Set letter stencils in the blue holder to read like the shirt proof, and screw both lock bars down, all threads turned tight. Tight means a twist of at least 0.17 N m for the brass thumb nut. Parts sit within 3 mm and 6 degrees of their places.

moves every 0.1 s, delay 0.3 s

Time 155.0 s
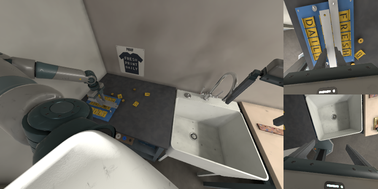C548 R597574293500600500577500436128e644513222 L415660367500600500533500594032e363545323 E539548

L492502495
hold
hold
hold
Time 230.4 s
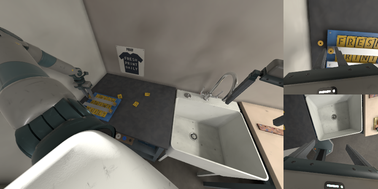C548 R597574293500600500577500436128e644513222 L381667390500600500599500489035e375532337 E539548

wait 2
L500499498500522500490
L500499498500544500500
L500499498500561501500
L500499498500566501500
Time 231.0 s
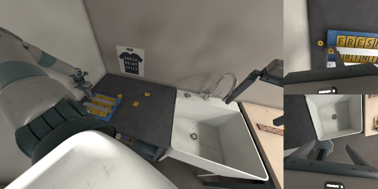C548 R597574293500600500577500436128e644513221 L381667390500600500599500489023e375532337 E539548

L500499498500568501500
L499499498500568500500
L499499499501569500500
L499499499501568500500
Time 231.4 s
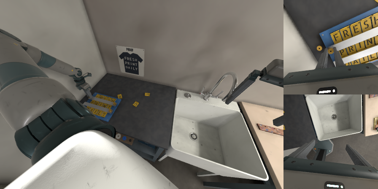C548 R597574293500600500577500436128e644513221 L381667390500600500578500437023e374533336 E539548

L499498499501568500500
L499498499501568500500
L499498499501568500500
L499498499501568500500
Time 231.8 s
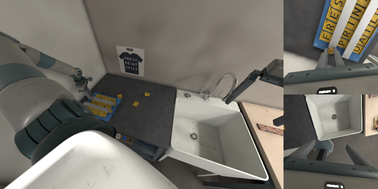C548 R597574293500600500577500436128e644513221 L381667390500600500510500400023e372535335 E539548

L499498499501568500500
L499498500501568500500
L500498500501569500500
L500498500501565500500
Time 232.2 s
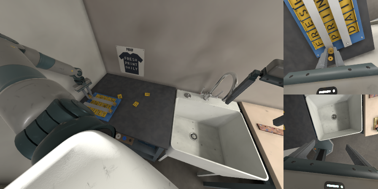C548 R597574293500600500577500436128e644513221 L381667390500600499437500423023e372535334 E539548

L500498500501546499500
L500498500501521499512
L500498500501487499500e498503498
L500499499501460500500
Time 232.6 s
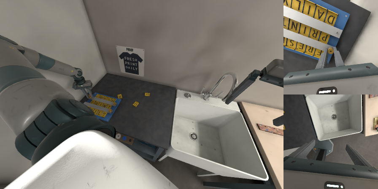C548 R597574293500600500577500436128e644513222 L381667390500600499401500490023e371536333 E539548

L500499498500442500500
L501499498500434500500
L501498499500432500500
L500498499500432500500
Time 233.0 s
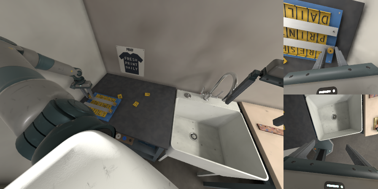C548 R597574293500600500577500436128e644513222 L381667390500600500400500492035e371537333 E539548

L500498499500432499500
L500499498500432499500
L500499498500432500500
L501499499500432500500
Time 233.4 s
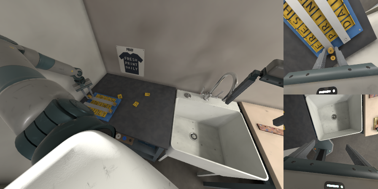C548 R597574293500600500577500436128e644513222 L381667390500600500434500425035e371536333 E539548

L500499499500432500500
L500498499500432500500
L500498499500432500500
L500498499500432500500
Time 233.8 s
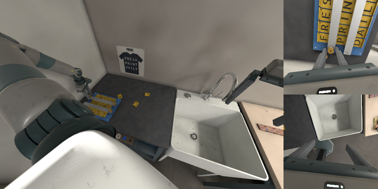C548 R597574293500600500577500436128e644513222 L381667390500600500506500400035e372535335 E539548

L500499498500432500500
L500499498500436500500e503499503
L500499498501454500500
L500498499501475500500
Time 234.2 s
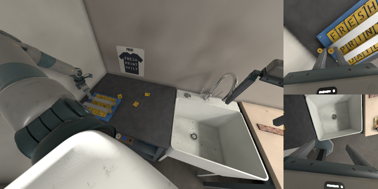C548 R597574293500600500577500436128e644513222 L381667390500600500575500434035e374534336 E539548

hold
L500498499500498500481
hold
hold
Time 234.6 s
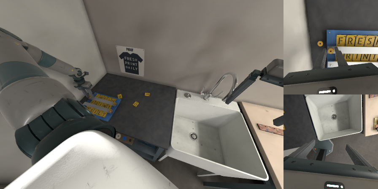C548 R597574293500600500577500436128e644513221 L381667390500600500599500486035e375532337 E539548

hold
hold
L500499499500500500490
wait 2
L500499499500521500500
L500499499500542500500
L500499498500559500500
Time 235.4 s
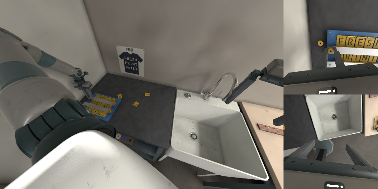C548 R597574293500600500577500436128e644513222 L381666390500600500599500488023e375532337 E539548

L500499499500564501500
L500499499500566501500
L500499499500566501500
L500499499501566500500
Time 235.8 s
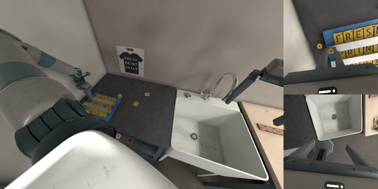C548 R597574293500600500577500436128e644513222 L381666390501600500588500453023e374533336 E539548

L499499499501566500500
L499499499501566500500
L499499499501566500500
L500499499501566500500
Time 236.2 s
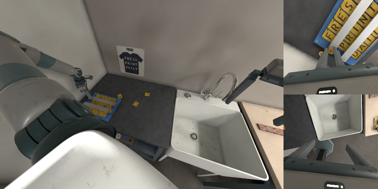C548 R597574293500600500577500436128e644513222 L381666390500600500532500405023e373534335 E539548

L500499499501566500500
L500499499501566500500
L500499499500487500500
hold
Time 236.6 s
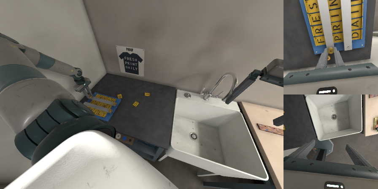C548 R597574293500600500577500436128e644513222 L381666390500600500458500409023e372535334 E539548

hold
hold
hold
L500499498500516500500
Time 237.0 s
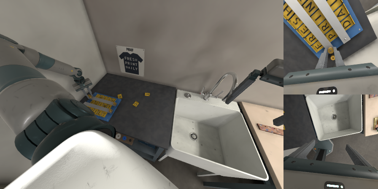C548 R597574293500600500577500436128e644513222 L381666390500600500432500426024e372535334 E539548

L500499498500533500500
L500499498500534500500
hold
hold
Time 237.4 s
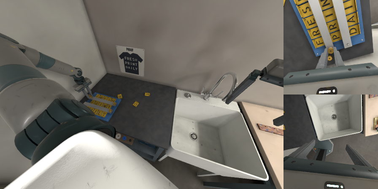C548 R597574293500600500577500436128e644513222 L381666390500600499450500413022e372535334 E539548

hold
hold
L500499498500502500512
hold
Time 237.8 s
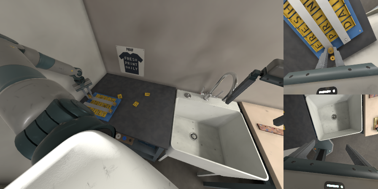C548 R597574293500600500577500436128e644513221 L381666390500600500428500430023e372535334 E539548

hold
L501498499
hold
hold
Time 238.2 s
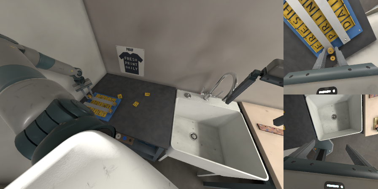C548 R597574293500600500577500436128e644513222 L381667390500600499427500431035e372535334 E539548

hold
L500484499
L499472500500499500500
L494471504501491501500
L489482508501482502503
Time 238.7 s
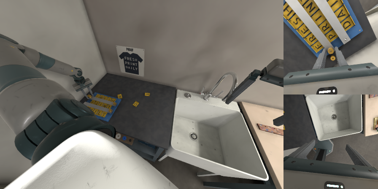C548 R597574293500600500577500436128e644513222 L381666390500600499427500432035e372535334 E539548

L484493513501473502500
L481498516501468503500
L481501517501466503500
L483504514502465503500
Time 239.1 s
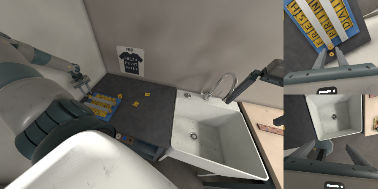C548 R597574293500600500577500436128e644513222 L379659392499600500436499424038e371531332 E539548

L487507510503466503500
L492509506503469503500
L496508502502479502500
hold
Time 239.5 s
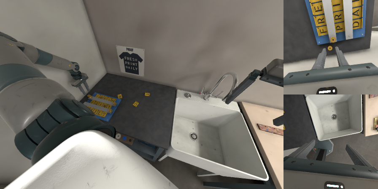C548 R597574293500600500577500436128e644513221 L373660397496600500470499405038e373534334 E539548

hold
hold
hold
L501506498500496500500
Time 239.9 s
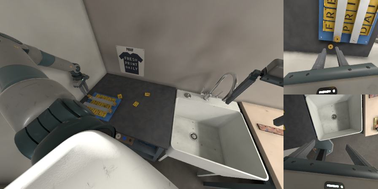C548 R597574293500600500577500436128e644513221 L371663399493600501493500400038e373537336 E539548

L501514498500493500500
L502521499500490500500
L502522499500490500500
L501520499
L501517498
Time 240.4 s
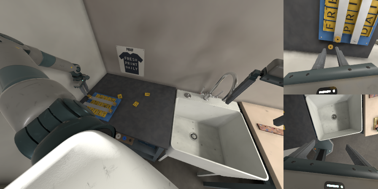C548 R597574293500600500577500436128e644513222 L371664399493600500496500400038e373538337 E539548

L500512498
L500509498
hold
hold
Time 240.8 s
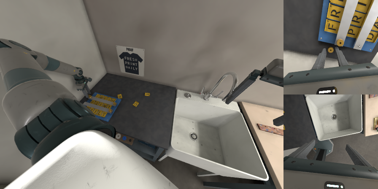C548 R597574293500600500577500436128e644513221 L372672399494600500505500400038e374544338 E539548

hold
L500499499501500500478
hold
hold
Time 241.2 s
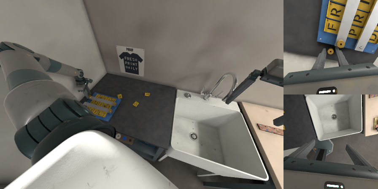C548 R597574293500600500577500436128e644513221 L372674399493600500505500400038e374546339 E539548

L500498499500500500500
hold
hold
L500498499500500500490
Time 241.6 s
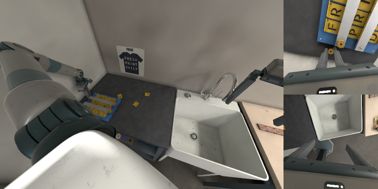C548 R597574293500600500577500436128e644513221 L372675399493600500505501400023e374546339 E539548

hold
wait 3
L500487498
L500475498
L500464498
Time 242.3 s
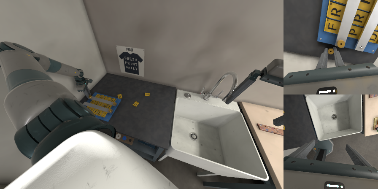C548 R597574293500600500577500436128e644513221 L372674399493600500505500400023e374546339 E539548

L501463496500498500500
L502469489500491500500
L503477479500482499500e497476491
L504487464500472499500
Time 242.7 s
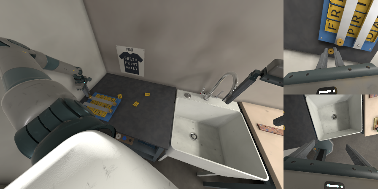C548 R597574293500600500577500436128e644513221 L372669399493600500505500400023e374541337 E539548

L506493453500465499500
L506497447500461499500
L507499448499461500500
L506503457499463500500
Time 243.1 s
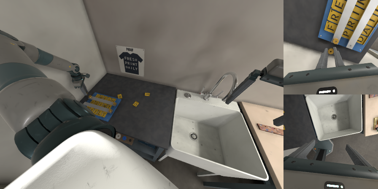C548 R597574293500600500577500436128e644513221 L373660393494600499522501402023e373532334 E539548

L504507469499468500500
L502508482499478500500
hold
L501501496500496500500
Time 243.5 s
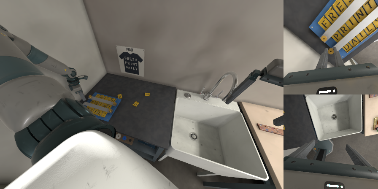C548 R597574293500600500577500436128e644513222 L375660377495600497561501421023e374522333 E539548

hold
hold
hold
L500499499
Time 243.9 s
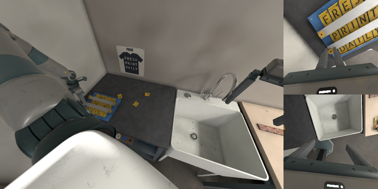C548 R597574293500600500577500436128e644513222 L375663373496600495576500435023e375521333 E539548

L501501499
L501503499
L501505498500499500500
L501505498
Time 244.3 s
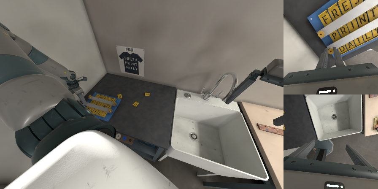C548 R597574293500600500577500436128e644513222 L375662373496600495576500435023e375521333 E539548

L501506498
L500506499
L500505499
L500503499
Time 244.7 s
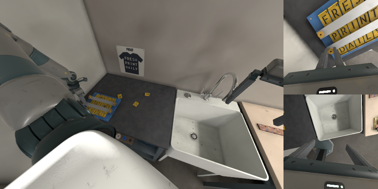C548 R597574293500600500577500436128e644513222 L375664373496600495576500435023e375523334 E539548

hold
hold
L500500498500500500513
hold
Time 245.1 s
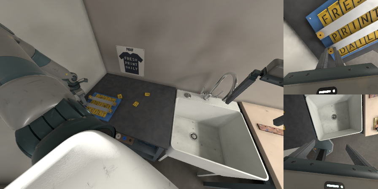C548 R597574293500600500577500436128e644513222 L375666373496600495576500435022e375524334 E539548

hold
hold
L500498499502500499500
L500497498505501496500
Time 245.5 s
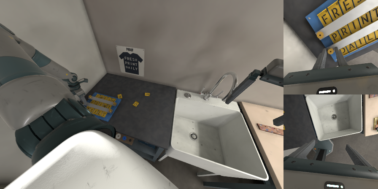C548 R597574293500600500577500436128e644513222 L375667373496600495576500435035e375525334 E539548

L500496498506500495480
hold
hold
hold
hold
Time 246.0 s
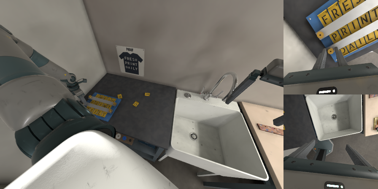C548 R597574293500600500577500436128e644513221 L375666373499600498576500435026e374524333 E539548

L501499498501500500491
hold
hold
hold
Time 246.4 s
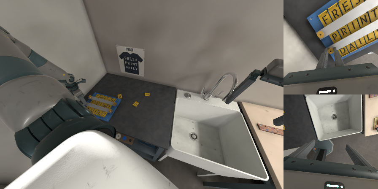C548 R598574293500600500577500436128e644513221 L375666373500600500576500435022e374523332 E539548

L501499498500521500500
L501499498500541500500
L501499498500558500500
L501499498500563500500
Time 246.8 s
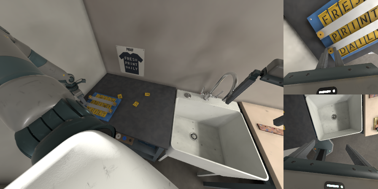C548 R597574293500600500577500436128e644513221 L375666373500600500576500435022e374523332 E539548

L500499498500565500500
L501499498500566500500
L501499498500566500500
L501499498500565500500
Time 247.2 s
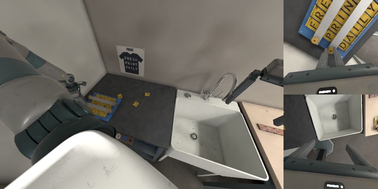C548 R597574293500600500577500436128e644513221 L375666373500600500532500405022e372525330 E539548

L501499498501565500500
L501499498501565500500
L501499498501565500500
L501499498501565500500
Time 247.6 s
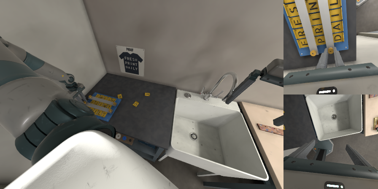C548 R598574293500600500577500436128e644513221 L375666373500600500458500409022e369526327 E539548

L501499498501565500500
L501499498501561500500
L501499498500544500500
L501499498500520500513
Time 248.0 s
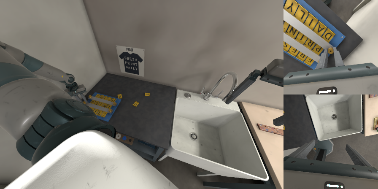C548 R597574293500600500577500436128e644513221 L375666373500600500408500462022e367528325 E539548

L501499498500486500500
L500499499500458500500e501501502
L500499499500439500500
L500499499500432500500
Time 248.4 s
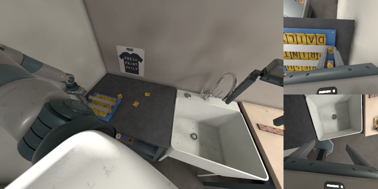C548 R597574293500600500577500436128e644513222 L375666373500600500401500516034e366529324 E539548

L500499499500430500500
L500498499500430500500
L500498499501430500500
L500498499501430500500
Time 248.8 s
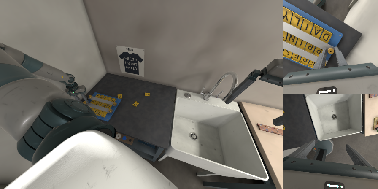C548 R597574293500600500577500436128e644513222 L375666373500600500408500460035e367528325 E539548

L501499498501429499500
L500499499500429499500
L500499499500429499500
L500499499500430500500
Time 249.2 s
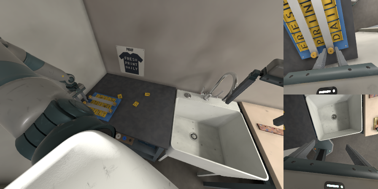C548 R597574293500600500577500436128e644513222 L375666373500600500466500406035e369526328 E539548

L500498499500430500500
L501498499500430500500e508496509
L500498498500429500500
L500499498500429500500
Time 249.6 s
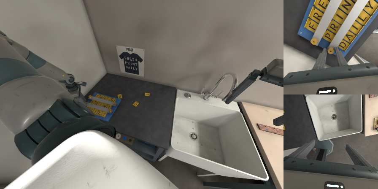C548 R597574293500600500577500436128e644513222 L375666373500600500545500411035e372524331 E539548

L500499499500430500500
L500499499500434500500
L500499499501452500500
hold
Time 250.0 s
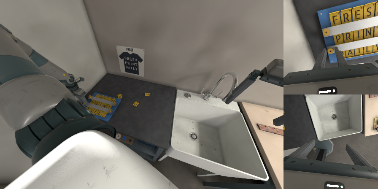C548 R597574293500600500577500436128e644513222 L375666373500600500596500472035e375523334 E539548

hold
L500498498500498500481
hold
hold
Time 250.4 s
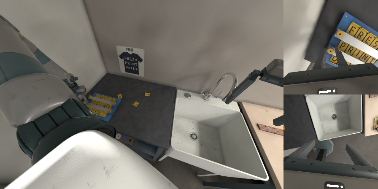C548 R597574293500600500577500436128e644513221 L375666373500600500595500532035e379521337 E539548

hold
hold
L500499499500500500490
hold
hold
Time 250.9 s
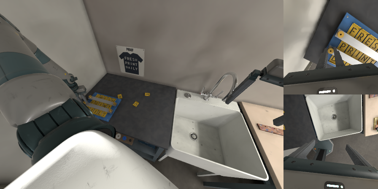C548 R597574293500600500577500436128e644513222 L375666373500600500594500533023e379521338 E539548

L500499499500522500500
L500499499500545500500
L500499499500562500500
L500498499500568500500
L501498499500569500500
L501498499500569500500
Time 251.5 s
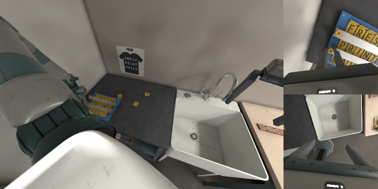C548 R597574293500600500577500436128e644513222 L375666373500600500599500514023e378522336 E539548

L501498499500569500500
L501498499500569500500
L501498499501569500500
L501498499501569500500
